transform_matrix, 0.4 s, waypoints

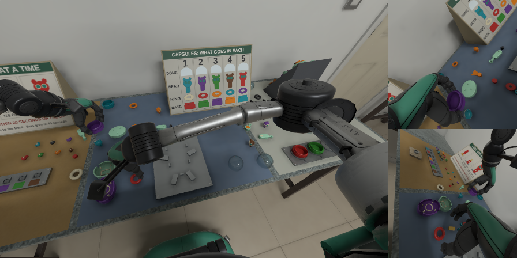R 372 106 72, 0 1 -100, 71 71 1, 64, tips 15 6 125, 23 88 126, 6 84 125, -10 41 66, -21 39 60. L 561 226 96, 1 1 -100, -94 34 -1, 48, tips 15 -14 124, 24 -76 126, 7 -78 126, -10 -42 58, -22 -41 53. Base. Head -14 42. Camera 135 -20 492, 63 -18 -76, -24 -97 3
right matrix: -0.706 0.708 0.003 0.372 0.708 0.706 0.006 0.106 0.002 0.006 -1.000 0.072; gripper: 0.064; thumb: 0.015 0.006 0.125; index: 0.023 0.088 0.126; middle: 0.006 0.084 0.125; ring: -0.010 0.041 0.066; little: -0.021 0.039 0.060
left matrix: -0.340 -0.940 0.008 0.561 -0.940 0.340 0.007 0.226 -0.009 -0.005 -1.000 0.096; gripper: 0.048; thumb: 0.015 -0.014 0.124; index: 0.024 -0.076 0.126; middle: 0.007 -0.078 0.126; ring: -0.010 -0.042 0.058; little: -0.022 -0.041 0.053
base: 0.000 0.000 0.000
head: -0.245 0.734

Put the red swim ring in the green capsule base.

right gripper: 0.070; thumb: 0.015 -0.012 0.123; index: 0.016 0.105 0.124; middle: 0.006 0.043 0.076; ring: -0.010 0.041 0.065
left matrix: -0.340 -0.940 0.008 0.561 -0.940 0.340 0.007 0.225 -0.009 -0.005 -1.000 0.096; gripper: 0.033; thumb: 0.015 -0.020 0.124; index: 0.024 -0.073 0.125; middle: 0.007 -0.075 0.124; ring: -0.010 -0.041 0.059; little: -0.021 -0.041 0.053
